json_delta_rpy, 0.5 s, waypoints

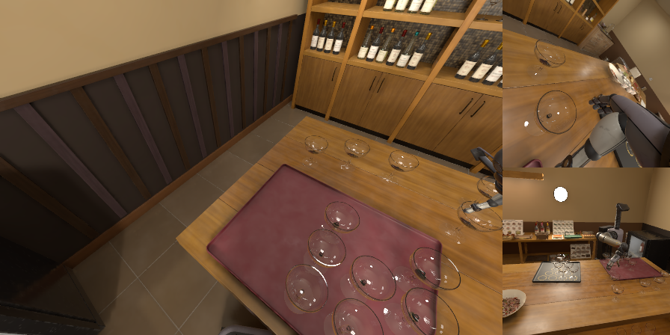R 442 -552 1074, 0 0 -100, -15 -99 0, 81, tips 13 -19 99, 18 97 99, 3 98 100, -11 98 97. Base. Camera 129 8 1499, 69 9 -72, 13 -99 0

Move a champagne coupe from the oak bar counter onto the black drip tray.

{"arm": {"position": {"x": 0.3, "y": -0.2, "z": -0.3}, "thumb": {"thumb_x": 0.0, "thumb_y": 0.2, "thumb_z": -0.1}, "index": {"index_x": 0.0, "index_y": 0.4, "index_z": 0.0}, "middle": {"middle_x": 0.1, "middle_y": 0.7, "middle_z": -0.7}, "ring": {"ring_x": -0.1, "ring_y": 0.8, "ring_z": -0.5}}, "base": {"forward": 7.5, "left": 10.1, "turn_left": 15.8}}
